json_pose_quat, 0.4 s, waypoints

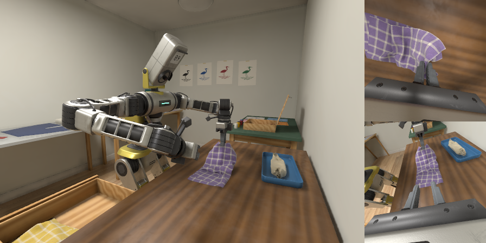R 406 -284 975, 1 89 -45, 100 -1 0, 30. L 423 83 921, 0 0 -100, 5 100 0, 7. Base. Camera 666 -860 1203, -46 87 -17, 89 46 0
{"right": {"position": [0.406, -0.284, 0.975], "rotation": [0.367, -0.606, -0.600, -0.373], "gripper": 0.030}, "left": {"position": [0.423, 0.083, 0.921], "rotation": [0.001, 0.026, 1.000, -0.001], "gripper": 0.007}, "base": [0.000, 0.000, 0.000]}

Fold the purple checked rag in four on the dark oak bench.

{"left": {"position": [0.423, 0.092, 0.977], "rotation": [0.001, 0.023, 1.000, -0.001], "gripper": 0.005}}
